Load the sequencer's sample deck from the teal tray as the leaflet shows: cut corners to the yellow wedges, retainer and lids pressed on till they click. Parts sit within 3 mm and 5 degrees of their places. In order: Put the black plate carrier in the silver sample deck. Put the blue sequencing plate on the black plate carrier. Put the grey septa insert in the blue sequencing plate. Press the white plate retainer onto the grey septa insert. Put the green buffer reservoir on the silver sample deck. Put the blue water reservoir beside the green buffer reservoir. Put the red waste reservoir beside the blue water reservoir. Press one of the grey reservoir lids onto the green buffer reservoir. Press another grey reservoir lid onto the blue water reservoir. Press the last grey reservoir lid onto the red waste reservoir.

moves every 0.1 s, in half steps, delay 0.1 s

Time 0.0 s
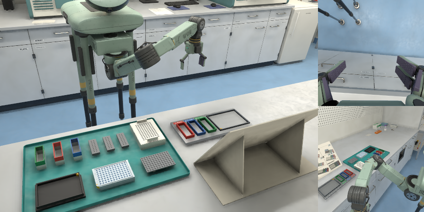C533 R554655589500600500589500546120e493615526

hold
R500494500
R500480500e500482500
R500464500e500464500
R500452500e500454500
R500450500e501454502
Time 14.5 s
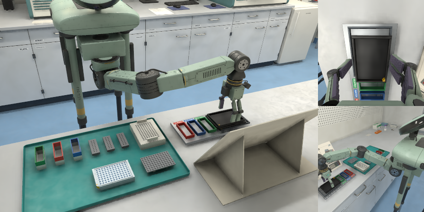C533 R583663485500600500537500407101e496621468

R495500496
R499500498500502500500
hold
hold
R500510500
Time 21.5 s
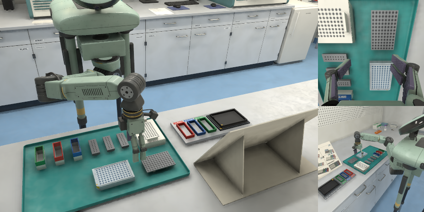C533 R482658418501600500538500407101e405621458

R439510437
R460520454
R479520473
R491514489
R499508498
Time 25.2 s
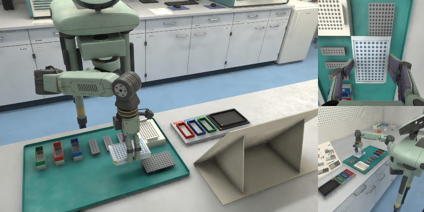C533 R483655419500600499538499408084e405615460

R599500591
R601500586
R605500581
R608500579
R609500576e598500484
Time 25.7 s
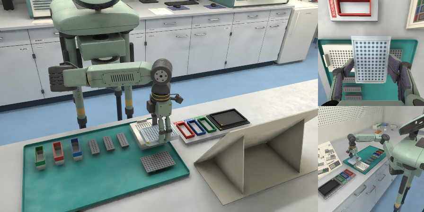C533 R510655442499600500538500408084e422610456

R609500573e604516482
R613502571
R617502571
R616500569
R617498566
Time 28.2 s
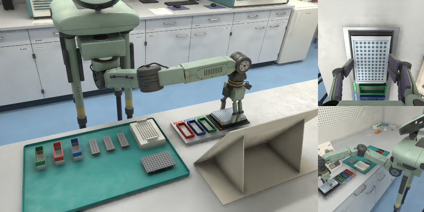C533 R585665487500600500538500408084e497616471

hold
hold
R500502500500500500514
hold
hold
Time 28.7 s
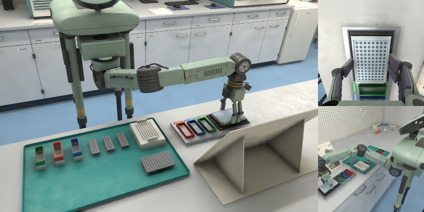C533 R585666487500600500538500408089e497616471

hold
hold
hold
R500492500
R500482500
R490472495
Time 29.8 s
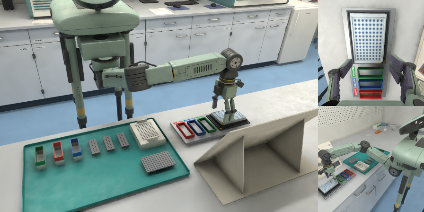C533 R572659479501600499538499408091e486612465

R389500439
R388500438
R390500437
R392502436
R388502431
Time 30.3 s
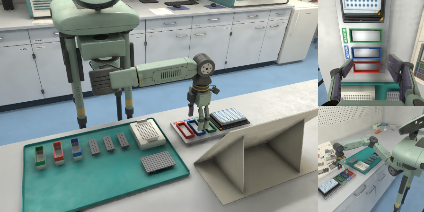C533 R542659463501600499538499408090e456611454

R394500432
R395500426
R400500423
R410500412
R430500407
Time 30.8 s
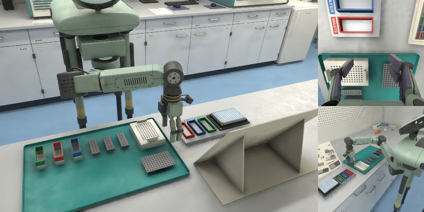C533 R515659444501600500538500408090e428614453

R451504403
R476508409
R493512424
R499518446
R500520469
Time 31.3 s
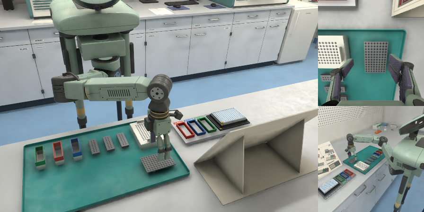C533 R506661422500600501538501408090e422618453

R501514487
hold
R502502499
hold
hold
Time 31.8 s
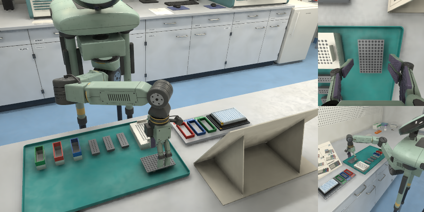C533 R506663419500600500538500408090e423620452

hold
R500508500
R500516500
R498524501
R499526503
R501522502
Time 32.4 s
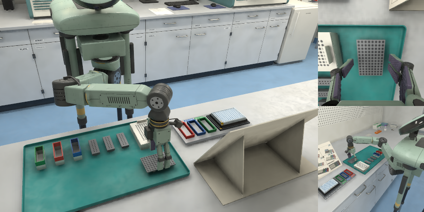C533 R505667419500600500538500408090e423621452

R500514500
hold
hold
hold
R502500499500500500470
hold
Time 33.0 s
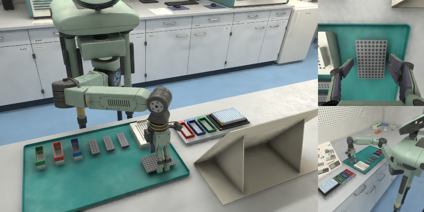C533 R505670419500600500538500408090e422623451

hold
hold
hold
hold
hold
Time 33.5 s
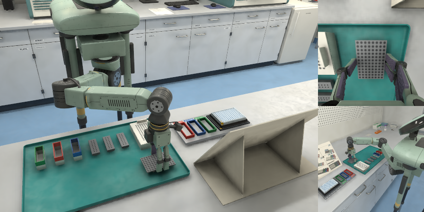C533 R506670419500600500538500408073e422623451

hold
hold
hold
R500488500
R499472503
R501450513
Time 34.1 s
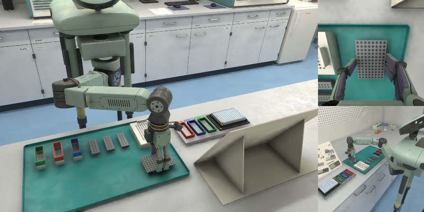C533 R506669419500600500538500408073e423622451

R502436529
R505444561
R511464590
R533484602
R556494602
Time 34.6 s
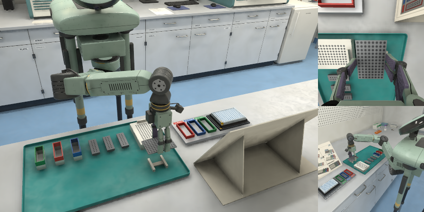C533 R507656431500600499538499408073e422615454

R581500596
R597502588
R606502580
R609500573
R609498569
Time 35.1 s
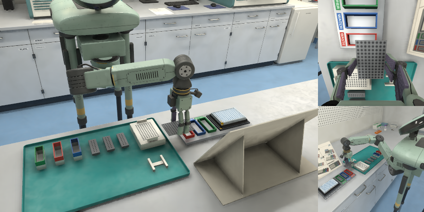C533 R528656455499600500538500408073e440610454

R611500568
R614500566
R616500565
R616500565
R611500561
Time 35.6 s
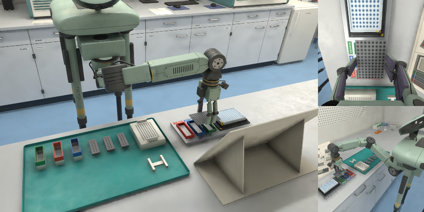C533 R558655472499600500538501408073e470609459

R602500554
R586502548
R564508535
R544514522
R522514510
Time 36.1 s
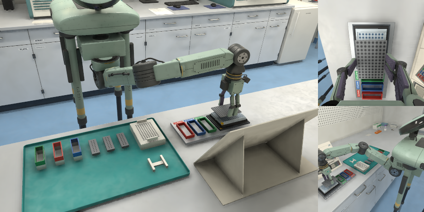C533 R582656486499600500538500408073e495611472

R508510502
hold
hold
hold
R500510500
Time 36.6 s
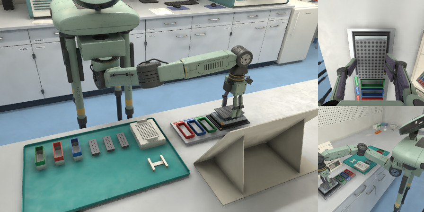C533 R585658487500600500538500408073e497612473

R500520500
R500522500
R500516500
R500508500
hold
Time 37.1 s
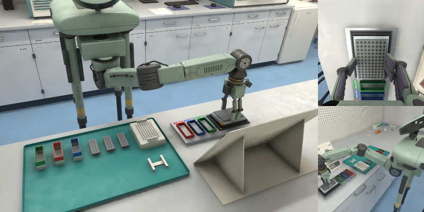C533 R585662487500600500538500408073e497614472

hold
R500502500500500500514
hold
hold
hold
hold
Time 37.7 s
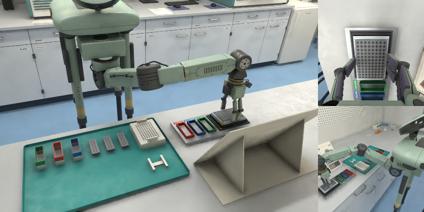C533 R585662487500600500538500408084e497614472

hold
R500494500
R500486500
R494478499500498500500
R485470495500492500500
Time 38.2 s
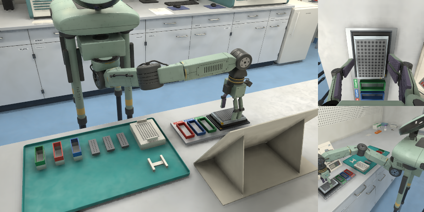C533 R585661487500600500538500408087e497614472

R467472488500484500533
R442480479500476500500
R421492476500464500500
R407496471501452502500
R400500468501446502500
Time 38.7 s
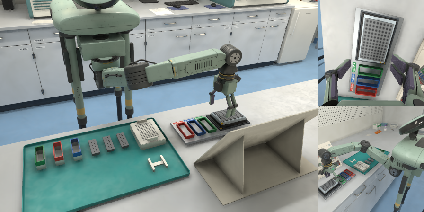C533 R571656483501600499558499419105e486610466

R399502466501444502500
R399500466501444502500
R397500467501442502500
R397500467501442502500
R400500468501444502500
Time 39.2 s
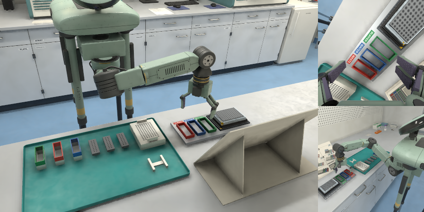C533 R544656475501600500591499458120e461613454

R399500466499444503500
R396502466499444503500e400516491
R396502466501444502500e395506502
R400500468501444502500e394498512
R404502470500448504500e402498516
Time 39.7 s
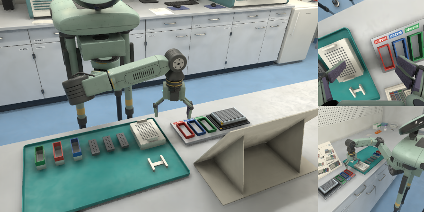C533 R518656466501600500600499507120e434618451

R408504470499456503500e404494524
R420510474501468502500e414494528
R435516479501480502500e431506522
R455520485501490502500
R473522491
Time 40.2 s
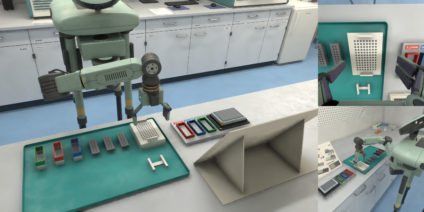C533 R497658460501600500593499538120e410618457

R488518496
R496510498
hold
R500502500
hold
hold
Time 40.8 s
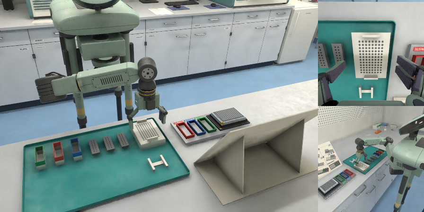C533 R494661459500600500592500538120e407621457

hold
R500512500
R500526500
R500542500
R498546501
R498538501
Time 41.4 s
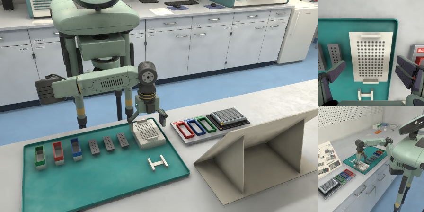C533 R495666459500600500592500538120e406624457

R500524500
hold
R500502500
R500500500500500500470
hold
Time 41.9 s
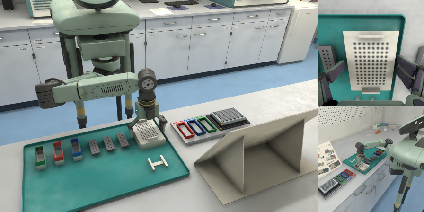C533 R494672459500600500593500538120e405626456

hold
hold
hold
hold
hold
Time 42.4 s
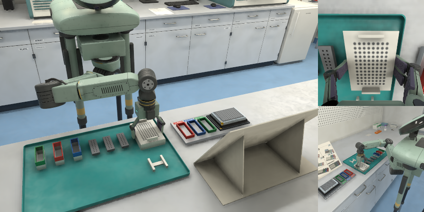C533 R494672459500600500593500538103e405626456

hold
hold
hold
R500492500
R501482502
